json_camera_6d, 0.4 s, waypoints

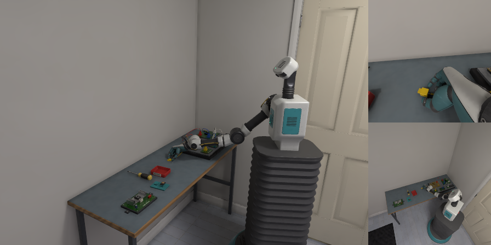R -98 266 1991, -50 84 -19, -67 -24 71, 16, tips 16 25 125, 16 69 126, 6 43 74, -10 40 66, -21 39 60. Base. Camera 888, 1 -95 -31
{"arm": {"position": [-0.098, 0.266, 1.991], "rotation": [-0.551, -0.483, -0.680, -0.666, -0.236, 0.708], "gripper": 0.016, "thumb": [0.016, 0.025, 0.125], "index": [0.016, 0.069, 0.126], "middle": [0.006, 0.043, 0.074], "ring": [-0.010, 0.040, 0.066], "little": [-0.021, 0.039, 0.060]}, "base": [0.000, 0.000, 0.000]}

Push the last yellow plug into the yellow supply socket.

{"arm": {"position": [-0.097, 0.269, 1.992], "rotation": [-0.554, -0.480, -0.680, -0.666, -0.236, 0.708], "gripper": 0.007, "thumb": [0.015, 0.032, 0.125], "index": [0.016, 0.063, 0.126], "middle": [0.006, 0.043, 0.074], "ring": [-0.010, 0.040, 0.066], "little": [-0.021, 0.039, 0.059]}, "base": [0.000, 0.000, 0.000]}
